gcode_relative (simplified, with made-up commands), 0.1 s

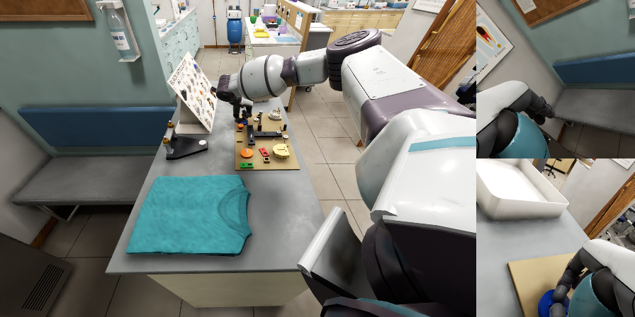R 713 -678 19, 0 0 -100, -8 -100 0, 0, tips 24 46 133, 28 69 135, 9 53 81. L 721 174 467, 1 0 -100, -100 0 -1, 119, tips 22 14 152, 30 -130 154, 6 -130 154. Base. Head -47 45. Camera 168 -59 571, 48 -51 -71, -73 -68 0

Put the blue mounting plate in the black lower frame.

T1 G91 G1 X0.1 Y0.0 Z7.6
